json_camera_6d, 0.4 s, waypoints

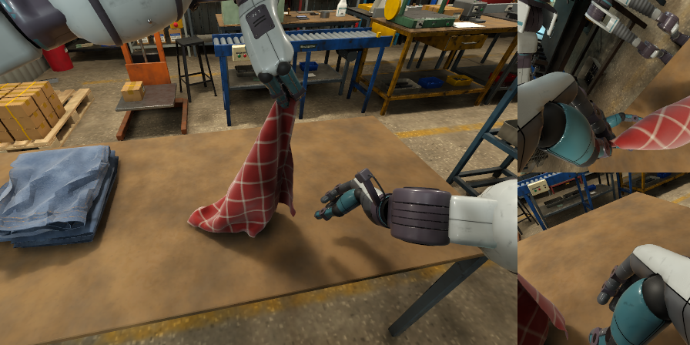R 170 88 633, -61 40 68, 51 -45 73, 36, tips 21 30 153, 30 86 155, 6 86 154. L 55 -148 482, 42 43 80, -22 -80 55, 0, tips 20 -52 153, 31 -62 155, 6 -54 151. Base. Head -12 41. Camera 593, 0 -75 -66
{"right": {"position": [0.170, 0.088, 0.633], "rotation": [-0.604, -0.794, -0.069, 0.514, -0.454, 0.728], "gripper": 0.036, "thumb": [0.021, 0.030, 0.153], "index": [0.030, 0.086, 0.155], "middle": [0.006, 0.086, 0.154]}, "left": {"position": [0.055, -0.148, 0.482], "rotation": [-0.881, 0.409, 0.240, -0.224, -0.805, 0.549], "gripper": 0.000, "thumb": [0.020, -0.052, 0.153], "index": [0.031, -0.062, 0.155], "middle": [0.006, -0.054, 0.151]}, "base": [0.000, 0.000, 0.000], "head": [-0.202, 0.721]}

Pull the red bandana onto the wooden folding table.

{"right": {"position": [0.109, 0.117, 0.642], "rotation": [-0.390, -0.905, 0.168, 0.800, -0.244, 0.548], "gripper": 0.036, "thumb": [0.021, 0.030, 0.153], "index": [0.030, 0.086, 0.155], "middle": [0.006, 0.086, 0.154]}, "left": {"position": [0.055, -0.148, 0.482], "rotation": [-0.880, 0.410, 0.240, -0.225, -0.805, 0.549], "gripper": 0.000, "thumb": [0.026, -0.088, 0.135], "index": [0.028, -0.036, 0.142], "middle": [0.007, -0.048, 0.148]}, "base": [0.000, 0.000, 0.000], "head": [-0.201, 0.721]}
